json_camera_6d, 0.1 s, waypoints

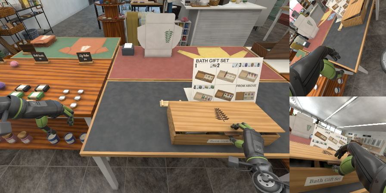R 386 156 581, 0 -1 100, 40 -92 -1, 28, tips 15 25 124, 23 68 126, 6 68 126, -10 40 66, -22 39 60. L -303 109 486, 1 73 69, -70 49 -52, 41, tips 15 -19 124, 24 -75 126, 7 -74 125, -10 -40 66, -21 -39 60. Base. Head 0 43. Camera 639, 0 -73 -68
{"right": {"position": [0.386, 0.156, 0.581], "rotation": [-0.918, -0.397, -0.008, 0.397, -0.918, -0.011], "gripper": 0.028, "thumb": [0.015, 0.025, 0.124], "index": [0.023, 0.068, 0.126], "middle": [0.006, 0.068, 0.126], "ring": [-0.010, 0.040, 0.066], "little": [-0.022, 0.039, 0.060]}, "left": {"position": [-0.303, 0.109, 0.486], "rotation": [0.713, 0.478, -0.514, -0.701, 0.492, -0.516], "gripper": 0.041, "thumb": [0.015, -0.019, 0.124], "index": [0.024, -0.075, 0.126], "middle": [0.007, -0.074, 0.125], "ring": [-0.010, -0.040, 0.066], "little": [-0.021, -0.039, 0.060]}, "base": [0.000, 0.000, 0.000], "head": [0.000, 0.750]}

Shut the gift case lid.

{"right": {"position": [0.387, 0.163, 0.586], "rotation": [-0.916, -0.401, -0.007, 0.401, -0.916, -0.009], "gripper": 0.027, "thumb": [0.015, 0.027, 0.124], "index": [0.023, 0.068, 0.126], "middle": [0.006, 0.068, 0.126], "ring": [-0.010, 0.041, 0.066], "little": [-0.021, 0.039, 0.060]}, "left": {"position": [-0.304, 0.109, 0.487], "rotation": [0.705, 0.480, -0.522, -0.710, 0.485, -0.511], "gripper": 0.041, "thumb": [0.015, -0.018, 0.124], "index": [0.024, -0.075, 0.125], "middle": [0.006, -0.074, 0.125], "ring": [-0.010, -0.040, 0.065], "little": [-0.021, -0.039, 0.060]}, "base": [0.000, 0.000, 0.000], "head": [0.000, 0.749]}
